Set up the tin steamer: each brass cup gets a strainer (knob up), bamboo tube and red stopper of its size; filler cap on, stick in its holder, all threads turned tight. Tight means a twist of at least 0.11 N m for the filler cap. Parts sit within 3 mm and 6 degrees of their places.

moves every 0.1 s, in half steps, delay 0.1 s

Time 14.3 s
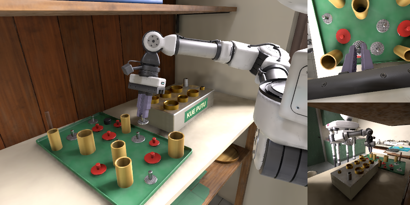C523 R490572393481594473418500557010e589533401

R516488601501536501500e517490491
R516490601501538501500
R518492603500538500500
R518490603501536499500
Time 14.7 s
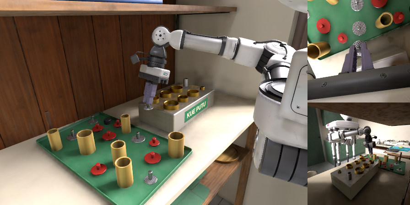C523 R493569416474594479438500578010e593531399

R518486603501534499500
R515482597501528501500e484484502
R513482587501524501500e484486502
R511492563503518500500
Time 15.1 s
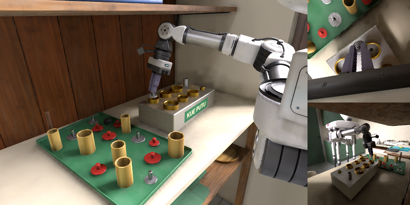C523 R497566438470594486457500591010e591529399

R507506539501510499500
R502508518
hold
hold
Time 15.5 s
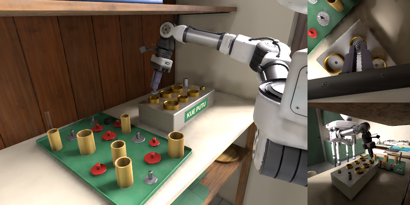C523 R498567445470595488464500593010e588529400

hold
R497506494
R493514490
R494520492
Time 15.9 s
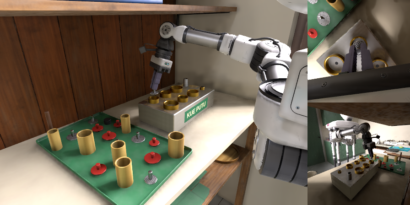C523 R498568444470595488463500593010e588529400

R497522497
R500524500
R500526500
R500526500
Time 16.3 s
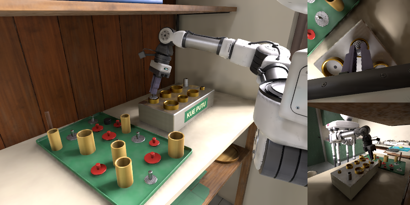C523 R497573443470595488463500593010e589532401

R500522500
R500514500
hold
hold
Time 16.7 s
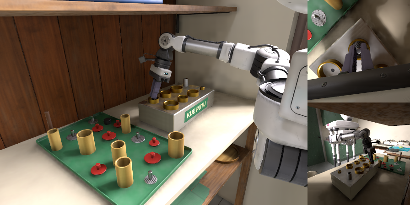C523 R497577443470595488463500593010e590534401

hold
R500500500500500500519
hold
hold
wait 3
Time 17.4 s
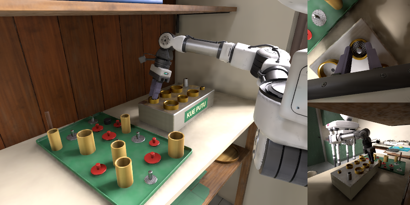C523 R497576443470595488463500593029e590534401

R499490499
R497470494e498480496
R488462480500498500500e497474494
R472470457500494500500e491478497
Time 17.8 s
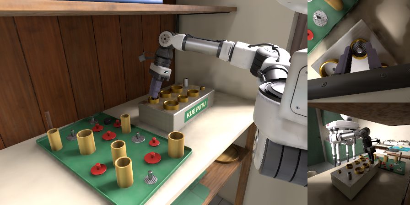C523 R497574443470595488464500593029e589532401

R455488435500486500500e487490502
R444502419500476500500e480498506
R440510409500470500500e471504511
R438516405499466501500e462508514
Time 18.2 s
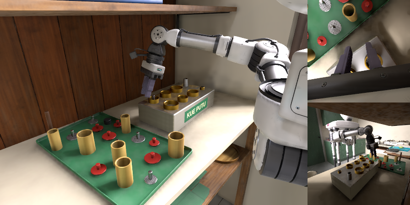C523 R488570430471595485454500589029e586529401

R438520405499466501500e455510515
R440520407500468500500e451508514
R441522411500470500500e445510514
R444526416500472500500e447512513
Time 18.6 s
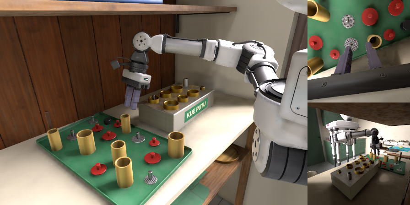C523 R475574409476595479433500575029e577531404

R456532433499480501500e455512509
R472534457499488501500
R487526479500494500500
R496512493
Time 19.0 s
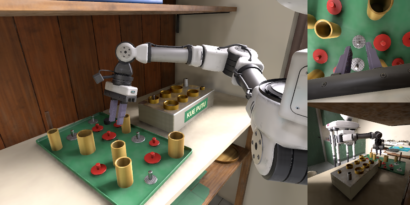C523 R465580395479595475423500563029e568533406

hold
R500500500
hold
R501520499
R504556496
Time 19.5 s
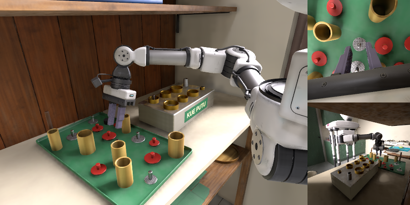C523 R465582394480595475422500563029e567534406

R504576496
R503570497e504534504
R501548499e501516501
hold
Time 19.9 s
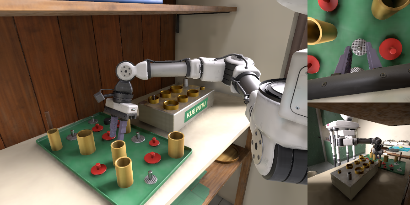C523 R466596393480595475422500563029e568541407

R501504501
hold
hold
R500500500500500500470
hold
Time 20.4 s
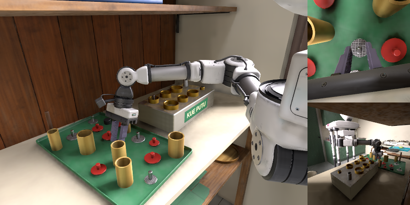C523 R466598393480595475422500563029e568542407

hold
hold
hold
hold
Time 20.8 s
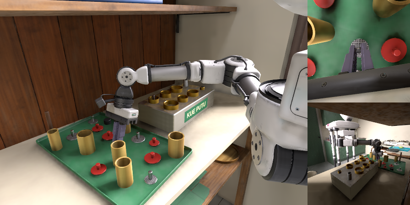C523 R466598393480595475422500563010e568542407

R500486500
R501464501
R509440505
R517420511
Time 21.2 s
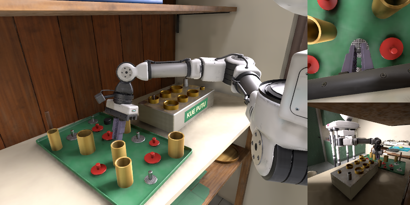C523 R466593393480595475422500563010e568540407

R533414520499504499500e529460489
R553424534499510499500e551462485
R569442549500516500500e565474482
R575462561500522500500e573486479
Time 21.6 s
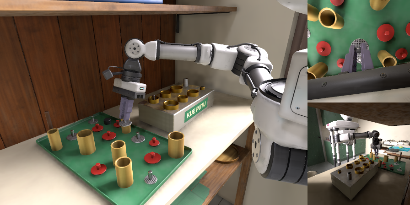C523 R475576399478595476426500567010e575532405

R575474569500526500500e569492477
R574480573500528500500e565494476
R571482579499528499500e555494478
R567486583499530499500e543496481
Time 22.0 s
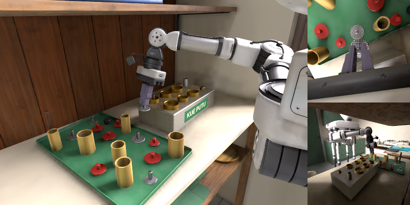C523 R491570414474594481440500580010e590530400

R561490589500532500500e536498482
R556496592501532499500e524498487
R550498595501530499500e511500494
R545496598500528500500
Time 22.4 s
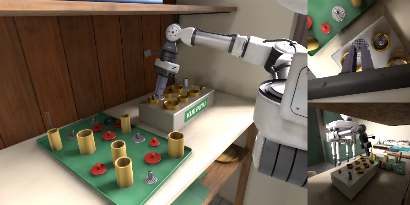C523 R504568434470595487460501592010e598530396

R540490597500524500500
R532484591501520499500e478488506
R523486574501516499500
R514496552503510500500
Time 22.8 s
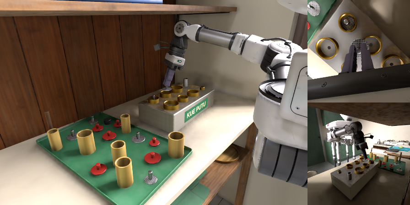C523 R513566455469595492477501597010e596529397

R505506530501506501500
hold
R500500503
hold
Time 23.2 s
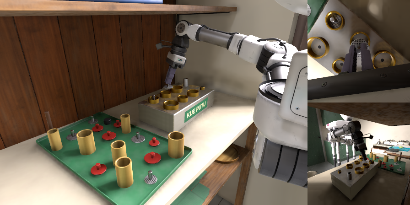C523 R514566460468594493481500598010e593530399

R500500500
R493506499
R483516498
R483522498
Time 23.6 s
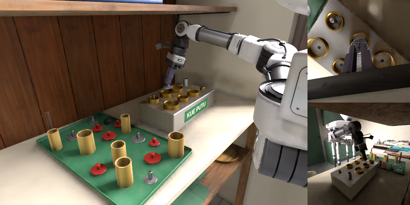C523 R513567460468594493481500598010e593530399

R490522499
R497522500
R500526500
R501528501501500499500
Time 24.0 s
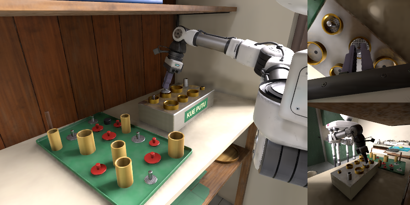C523 R511572460468594493481500598010e592532400

R501526501
R500518500
hold
hold
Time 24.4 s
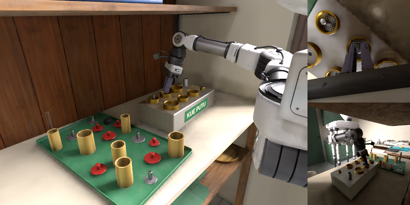C523 R511577460468595494481500598010e593535400

hold
R500500500500500500510
R500500500500500500507
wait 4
R499490499
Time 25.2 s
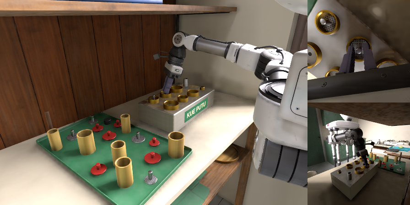C523 R511577460468595494481500598017e593535400

R498470496e497478497
R493460485
R482466466500498500500
R471480447500494500500
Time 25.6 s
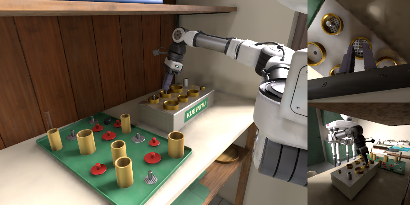C523 R511572458468595494481500598017e593532399

R459492427500488500500e506488494
R454500415500484500500e504492496
R453506411499482501500e501498499
R453510411499480501500e494500503
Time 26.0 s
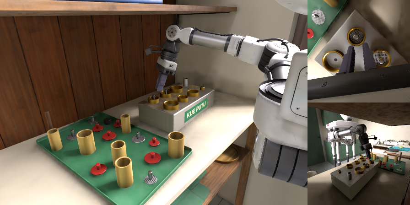C523 R502569444469595492473499596017e594529398

R451514409500480500500e489502506
R451518409500480500500e485502507
R453524413497480500500e483506509
R454528418497484500500
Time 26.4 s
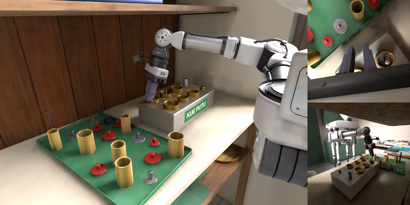C523 R492572424471595487459499591017e593530399

R459534425500486500500
R468536441500490500500
R481534462499494501500
R490524482
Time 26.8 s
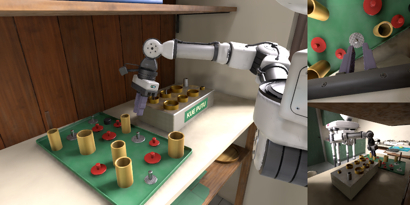C523 R483579408472595484449500586017e588532401

R497512494
hold
hold
hold
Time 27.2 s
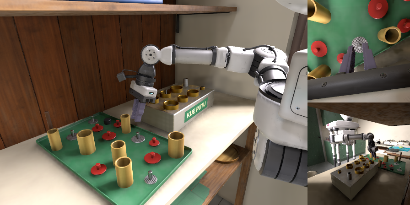C523 R482583405472594483448500586017e588534402

R500498500500500500512
hold
R500500500
hold
hold
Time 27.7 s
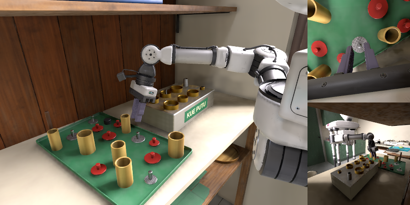C523 R482582405472594483448500586029e588534402

hold
R501520499e500502500
R503558494e507518501
R503578494
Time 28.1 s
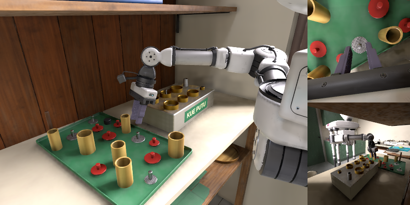C523 R482586405472594483448500586029e588534402

R503572497
R500548500
R500520500
hold
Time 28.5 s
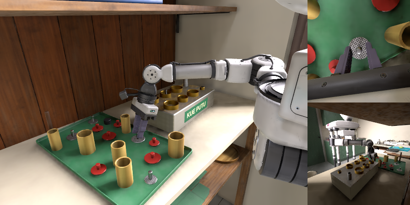C523 R482599404472594483448500586029e589541403

hold
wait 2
R500500500501500499470
hold
hold
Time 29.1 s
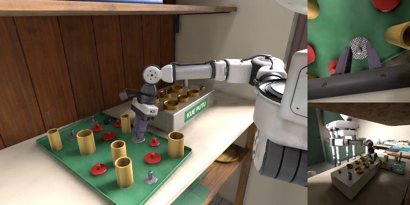C523 R482599404472595483448500586029e588541403

hold
hold
hold
hold
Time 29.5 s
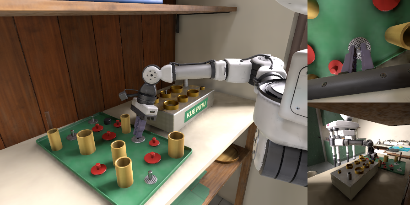C523 R482599404473595484448500586011e588540403

hold
R501488501
R503464503
R510438507e507470493
R520418514e515458487
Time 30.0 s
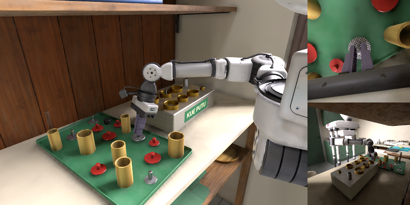C523 R483595405472595484448500586010e589539402

R536410526500504500500
R549414539499510501500
R561430550499516501500
R568446562500520500500e543478472
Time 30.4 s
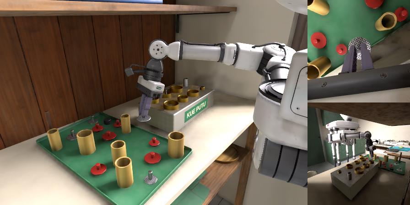C523 R490577410471595485452500588010e594531399

R570464572499524499500e543482472
R571480579499526499500e535492478
R568492585501530499500e532500481
R564498589501532499500e521500487
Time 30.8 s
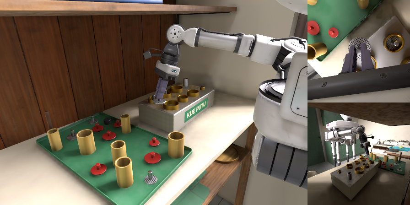C523 R505568425469594489467501595010e603528393

R559500595500532500500e508498494
R552502599500530500500
R548502601503530500500
R542498604503528500500
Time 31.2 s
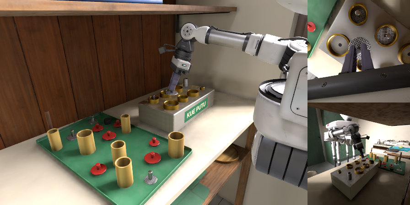C523 R518568446468595496491501600010e606529391

R533490601501526499500e465494519
R526484597501522499500e454488522
R519486579503516500500
R511500555501510501500
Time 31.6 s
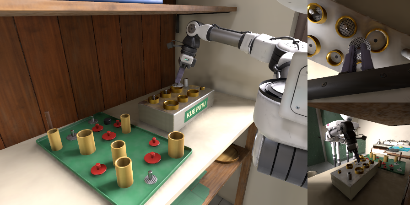C523 R526566468468595503510501600010e599528395

R504506531500506500500
R500504511
R499500501
hold
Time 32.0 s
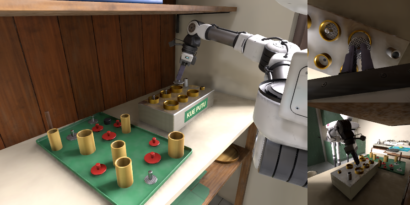C523 R528567476468595505515500599010e594529398

hold
R489510503
R479520505
R485524505
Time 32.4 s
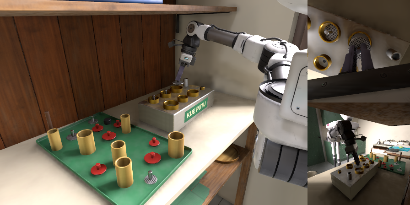C523 R526568476468595505515500599010e594530398

R496522502
R500524500
R500528500
R500526500
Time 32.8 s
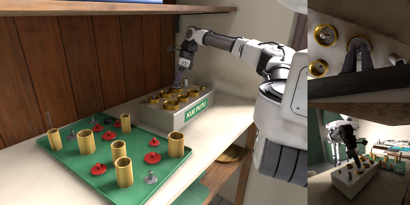C523 R525573477468595505515500599010e593532399

R500522500e506502497
R500514500e503496497
Re501500499
hold
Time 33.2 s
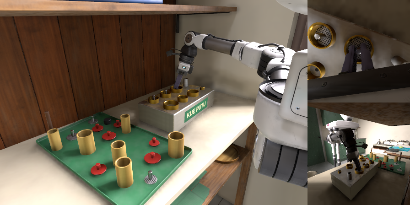C523 R525578476468595505515500599010e594533399

hold
R500500500500500500516
hold
hold
hold
